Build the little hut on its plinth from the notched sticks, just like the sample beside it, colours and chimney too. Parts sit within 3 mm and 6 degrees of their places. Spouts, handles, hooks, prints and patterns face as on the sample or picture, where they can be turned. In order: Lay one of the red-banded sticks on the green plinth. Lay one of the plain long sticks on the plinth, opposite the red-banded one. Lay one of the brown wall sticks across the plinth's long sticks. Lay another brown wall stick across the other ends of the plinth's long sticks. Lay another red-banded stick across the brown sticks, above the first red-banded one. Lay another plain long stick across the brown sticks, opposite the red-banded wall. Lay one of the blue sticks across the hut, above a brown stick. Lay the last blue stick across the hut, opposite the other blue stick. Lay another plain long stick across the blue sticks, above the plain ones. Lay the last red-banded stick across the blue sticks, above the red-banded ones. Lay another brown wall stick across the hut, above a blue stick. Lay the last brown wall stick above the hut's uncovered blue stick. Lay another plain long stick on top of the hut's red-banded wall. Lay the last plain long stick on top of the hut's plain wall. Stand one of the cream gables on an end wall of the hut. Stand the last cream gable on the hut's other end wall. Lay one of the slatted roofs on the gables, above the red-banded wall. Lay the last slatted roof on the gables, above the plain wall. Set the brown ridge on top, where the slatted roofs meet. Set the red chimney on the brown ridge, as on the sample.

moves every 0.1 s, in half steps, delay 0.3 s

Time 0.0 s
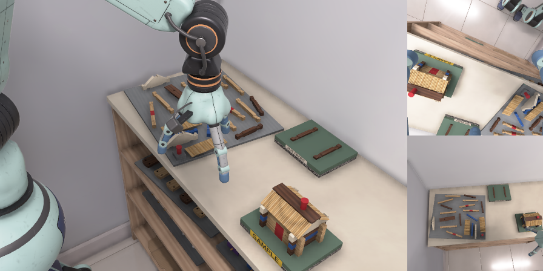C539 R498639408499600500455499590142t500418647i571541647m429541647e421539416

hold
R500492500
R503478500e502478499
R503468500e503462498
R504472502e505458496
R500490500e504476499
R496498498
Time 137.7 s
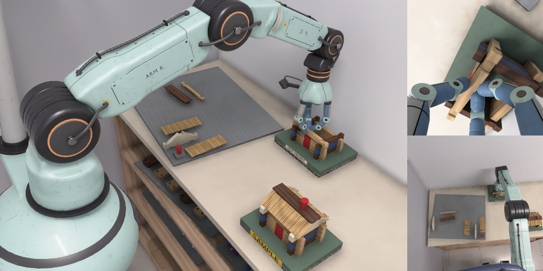C539 R573688490497599484585511552008t500485647i507508644m494508644e508593456

R500502500t500509496i495494497m505494497
Rt500503499i498498499m502498499
Rt500499500i501501500m499501500
R501498502t500497500i503502500m497502500
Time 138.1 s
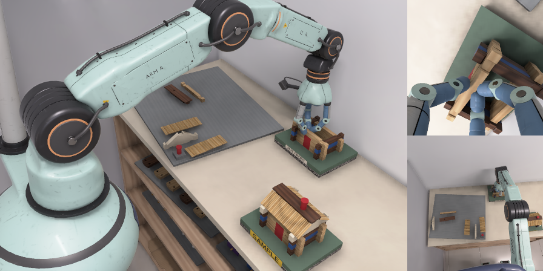C539 R573689490497599484585511552008t500485647i507508644m494508644e508593456

R501480502t500496500i504502500m496502500
R495458506i503501500m497501500
R469452528t500499500i503501501m497501501
R442464553i504500501m495500501
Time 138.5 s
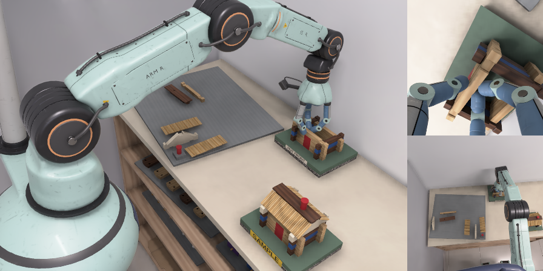C539 R573689490497599484585511552012t500482647i508509644m492509644e508593456

R429482568501500502500i505500502m495500502
R424500572504498502500i505500502m495500502
R422510573
R422514573504498502500
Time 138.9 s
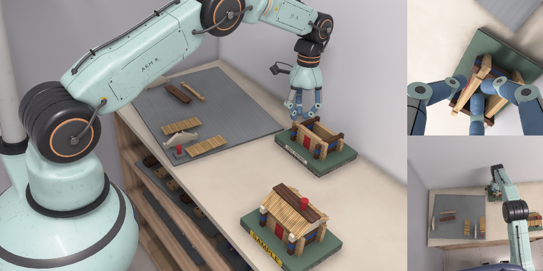C539 R565680498497599485585511552018t500480647i512510645m488510645e504586458

R422514573504498502500m499500500
R424514572504498502500i501500500m499500500
R422514573504498502500
R422514573506500501500
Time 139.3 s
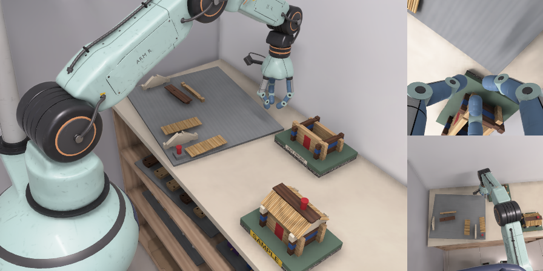C539 R548682513496599487584510553022t500480647i516510647m484510647e496582465

R424514572506500501500
R421514572504498502500
R423516570504498502500
R422516573504498502500
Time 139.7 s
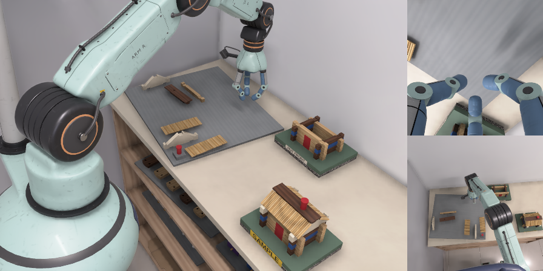C539 R531685529496599490584509554023t500480647i517510647m483510647e488582473

R422514573506498501500
R422516573506498501500
R422516573506498501500
R424520569
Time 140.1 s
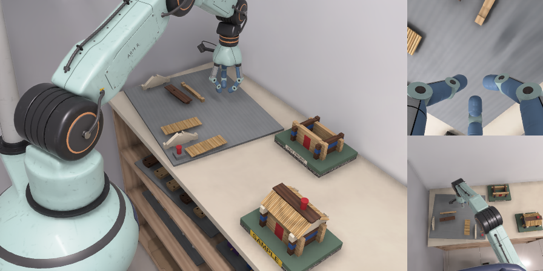C539 R514688544495600492583509556023t500480647i517510647m483510647e480586481

R434524562
R446530551503500500500
R465530534
R482524516
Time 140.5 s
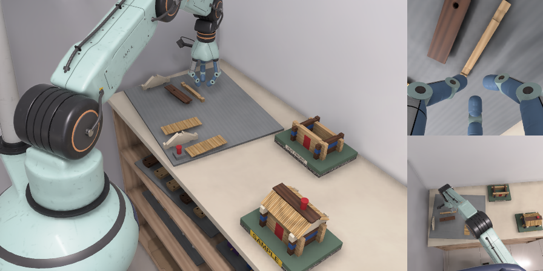C539 R497692559495600494582507557023t500480647i517510647m483510647e472593489

R495514504
hold
hold
hold
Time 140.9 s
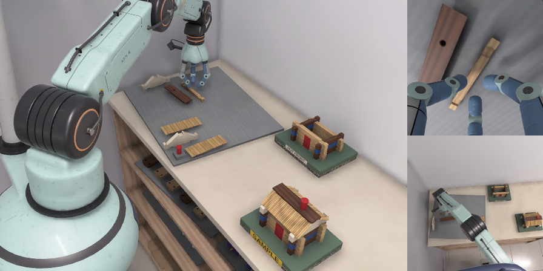C539 R490698566495600495582507557023t500480647i517510647m483510647e467601493

R500510500501498502500
R500520500
R500524500
R500522500
R500512500
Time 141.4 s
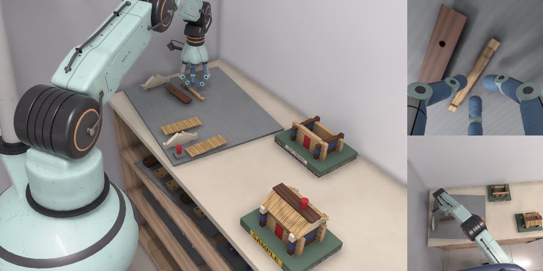C539 R490698566495600496582507557023t500480647i517510647m483510647e467602493

R499504498
hold
hold
R500504500t500506499i496497500m504497500
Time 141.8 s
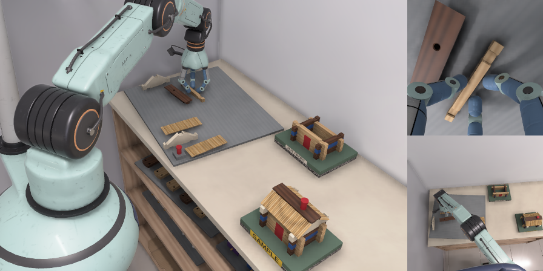C539 R490703566494600496581507558023t500480647i517510647m483510647e468604493

R500506500
Rt500506500i496497500m504497500
R501504502t500500499i495497500m500500499
Rt500504498i496498498m504498498
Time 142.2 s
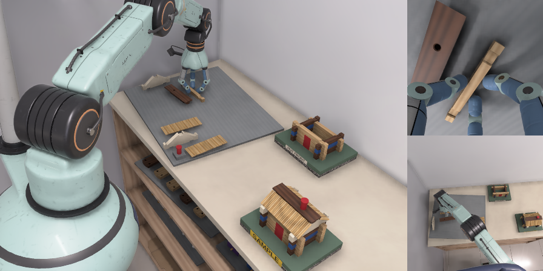C539 R490703565494600496581507558022t500481647i516509647m484509647e468604493

R500502500t500508495i492495495m508495495
Rt500513495i488492492m513492493
R500494500t500512495
R500476500
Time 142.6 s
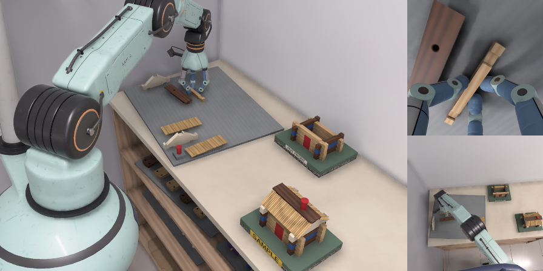C539 R490704566494600496581507558016t500483647i512508647m486508646e468605494

R505456496t500512494
R522436483
R544428469
R564442455499500498500
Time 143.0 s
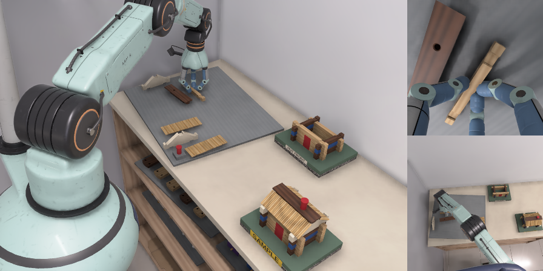C539 R490702565494600496581507558007t500484647i506507644m494507643e467603493

R576464445
R584480439500500497500
R586488438
R584492439500502497500
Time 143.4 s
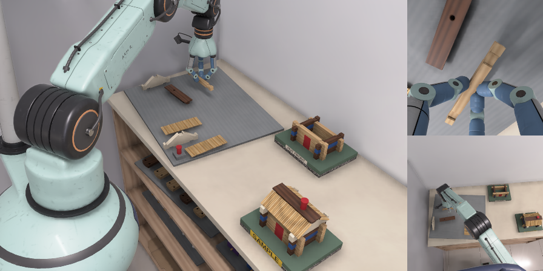C539 R499689559495600496582507557007t500484647i506507644m494507643e471592488

R586494438502502496500
R586496438
R588494437500502497500
R584494439500502497500
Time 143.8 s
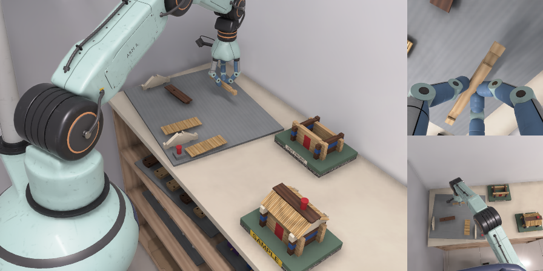C539 R517685547496600497582505557007t500484647i506507644m494507643e480586481

R583494440502502496500
R586496438
R586494438500502497500
R584496439500502497500
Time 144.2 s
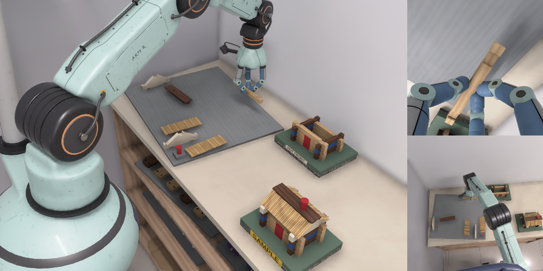C539 R536684533498600498583503556007t500484647i506507644m494507643e489584473

R588494437502502496500
R585494436
R585494436500502497500
R586498438502502496500
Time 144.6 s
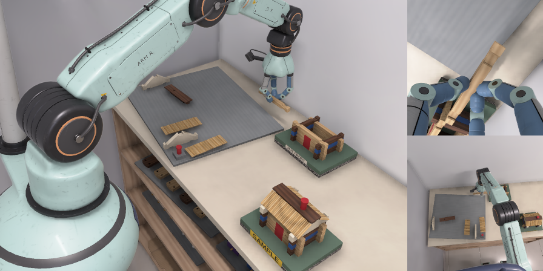C539 R555683521500600500584500555007t500484647i506507644m494507643e497586466

R584502439
R575508446500500497500
R564516455
R540520473
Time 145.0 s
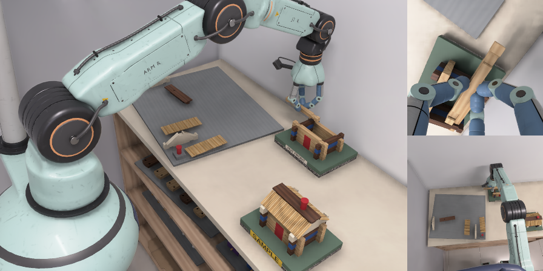C539 R574682507501600501584498554007t500484647i506507644m494507643e506592459

R519520486
R506512495
hold
hold
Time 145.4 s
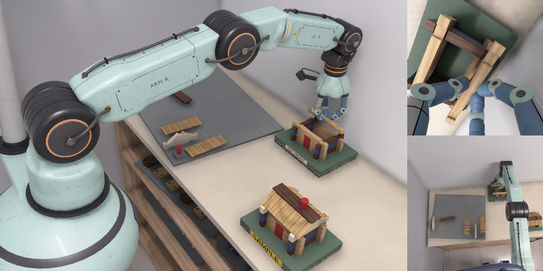C539 R588685498502600502584497554007t500484647i506507644m494507643e513604454

Rm505492496
hold
R498504501500502500500
R498506501m506493496
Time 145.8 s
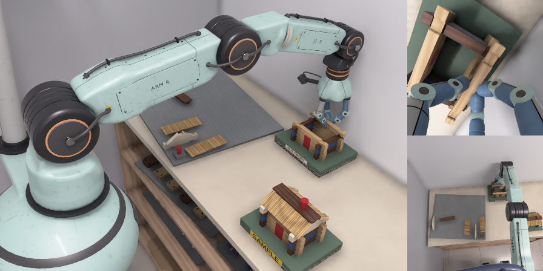C539 R588687497503600502584497554007t500484647i506507644m494507643e513606454

R500508500498502501500
R500510500
R500510500
R500506500
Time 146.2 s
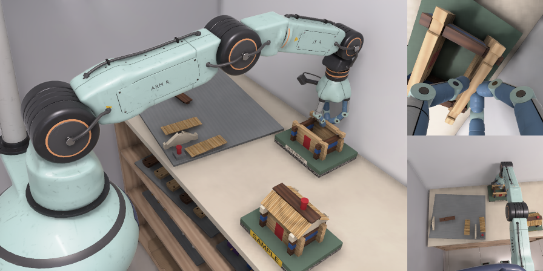C539 R588687497503600501585497553007t500484647i506507644m494507643e513606454

R500504500
hold
hold
R500502500t500506498i497497498m503496498
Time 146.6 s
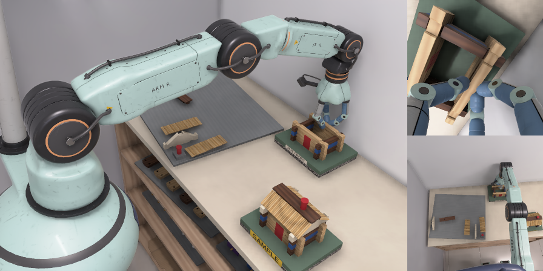C539 R588689497502600501585498553007t500484647i506507644m494507644e514608454

Rt500499500i499500500m501500500
R501502502t500498500i502501500m498501500
R501498502t500496500i503502500m496502500
R501480502i503501500m497501500
R494458505
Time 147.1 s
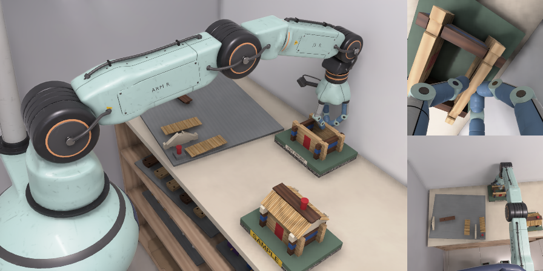C539 R588689497502600501585498553008t500483647i507507644m493507644e514608454

R466450521500496500500t500500499i504501501m496501501
R437456540500492500500i506501502m495501502
R418472551500486500500t500501500i506501502m494501502
R411490554501478502500
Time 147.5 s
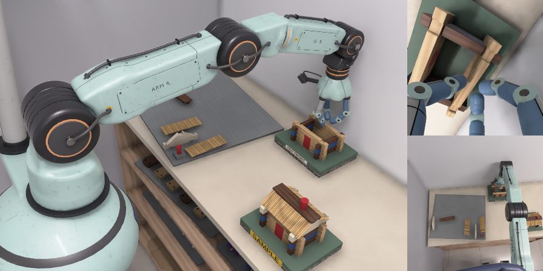C539 R588685498502600501585498553015t500479647i509509644m490509644e513606454

R410500557501470502500i503500501m497500501
R410504557501466502500
R412506556501464502500
R412504553502464503500
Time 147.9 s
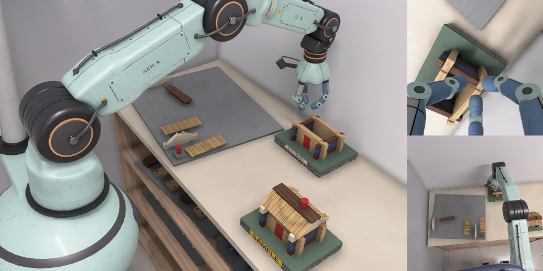C539 R572679507502600502579497561021t500480647i515510646m485510646e504587458

R412504553502464503500
R412504556501464502500
R412506556501464502500
R415506554501464502500
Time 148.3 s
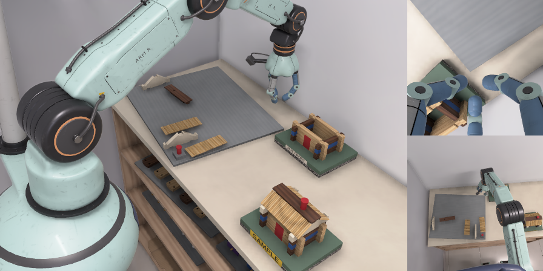C539 R552680519501600503560497580022t500480647i517509646m484509646e495579464

R415506554503464500500
R412506556504464502500
R411504554504464502500
R415504554503464500500
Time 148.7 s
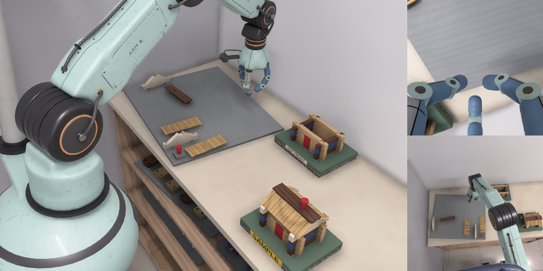C539 R533681531499600504536497593022t500480647i517509646m484509646e486575469

R414504555503462500500
R414506555503464500500
R412506553503464500500
R411506554504464499500
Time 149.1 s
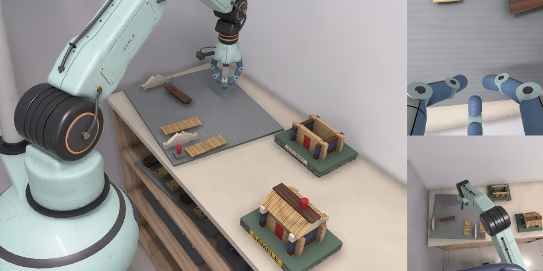C539 R516682541498600506513495599022t500480647i517509646m484509646e478574475

R414506555504464499500
R414506555504464499500
R412506556504464499500
R412506556504466499500
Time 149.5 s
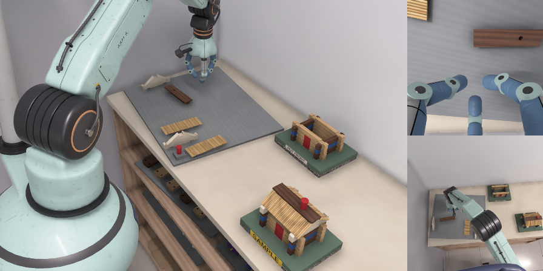C539 R494683554496600507482492598022t500480647i517509646m484509646e469575481

R411508554503470500500
R411510554503474500500
R422518549503484500500
R434524539503492500500
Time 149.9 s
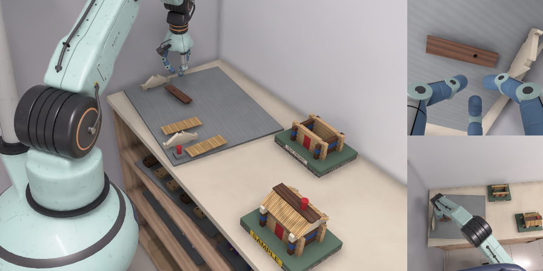C539 R475684566495600509457490590022t500480647i517509646m484509646e460579487

R461524524501496502500
R481520512
R494514505
hold
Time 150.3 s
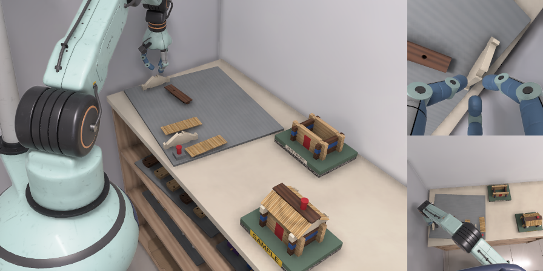C539 R459687575494599509445489583022t500480647i517509646m484509646e451587493

hold
hold
R502510499
R503524500503500500500
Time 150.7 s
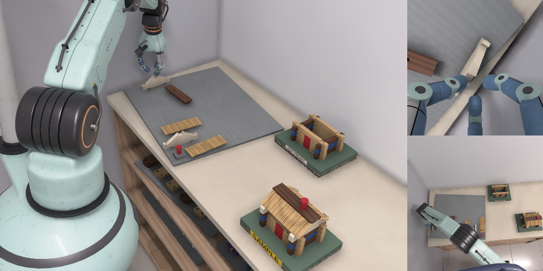C539 R455691577493599509444488582022t500480647i517509646m484509646e450590495

R501534502
R501534502500500500500
R500522500
hold
hold
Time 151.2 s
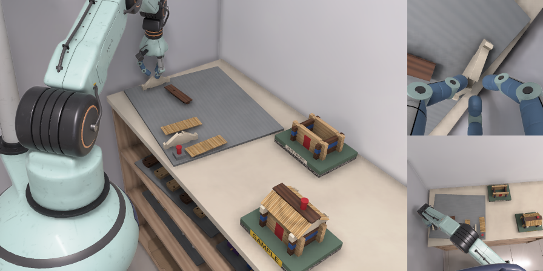C539 R456695578493599510444487582022t500480647i517509646m484509646e450592495

R500502500t500506499i496498500m503498500
R500506500
Rt500505500i496498500m504498500
R500504500t500499500i495497500m504497500
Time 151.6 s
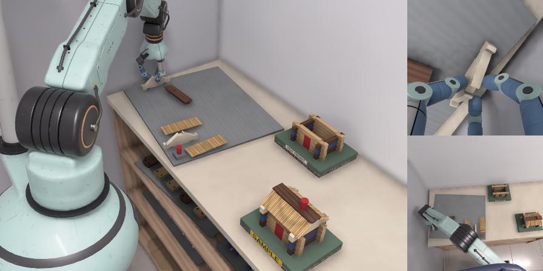C539 R456698578493599510444488582022t500480647i517509646m484509646e450594496

Rm504497500
Rt500503499i498498499m501498499
Rt500509497i495496496m505496497
R500496500t500513495i491493494m509494494
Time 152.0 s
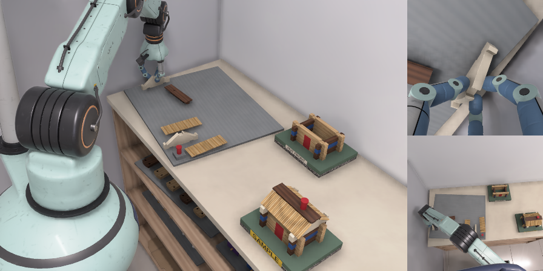C539 R456699578493599510444488582017t500484647i513509647m486509647e450594496

R502476499t500513494i489491493m512492493
R510456493m510492494
R536448475i492492494m508492494
R565450456m506493495
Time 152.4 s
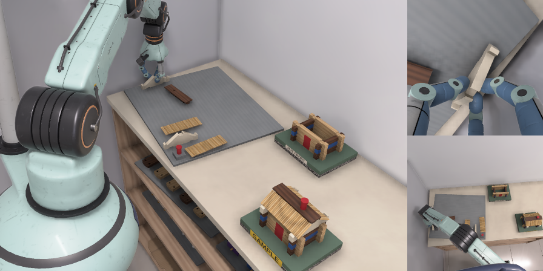C539 R456699578493599510444488582012t500484647i510508646m490508646e450594496

R584462445497500500500
R590476443496500498500
R590486443495500496500
R591488442495500496500
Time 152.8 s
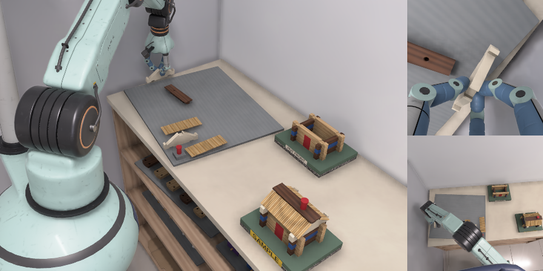C539 R461690574493599510444488582008t500484647i507507645m493507644e454584491

R590490440495502496500
R590490440495502496500
R593490440493500498500
R593488440495500496500
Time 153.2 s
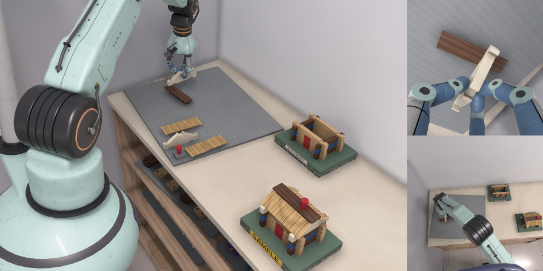C539 R483685560495600508444491582008t500484647i507507644m493507644e464577485

R590490440495500496500
R588490441495500496500
R591490442495502496500
R591490442495502496500
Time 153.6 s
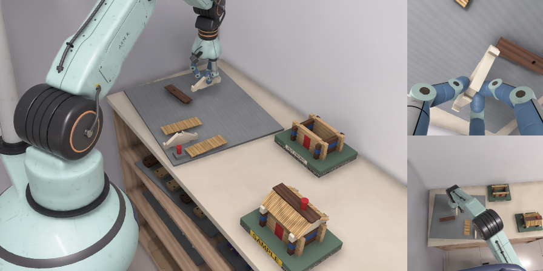C539 R503683547497600504445495583008t500484647i507507644m493507644e473574478

R592490439495500496500
R590490440495500496500
R588490441
R591488442495500496500
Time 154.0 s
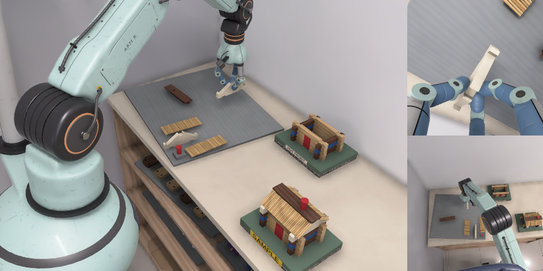C539 R523681535499600501445499584008t500484647i507507644m493507644e482574472

R592490439495500496500
R592492439495500496500
R588492441
R588494441496500498500
